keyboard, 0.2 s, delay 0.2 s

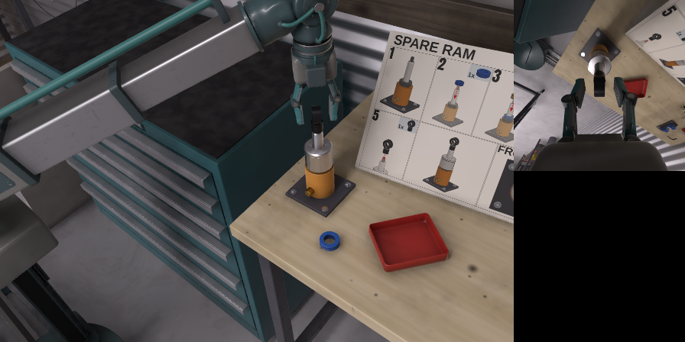R 39 549 693, 0 100 0, 100 0 3, 49. Base. Camera 1646, -9 70 71, 99 13 0

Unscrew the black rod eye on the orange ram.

> x40
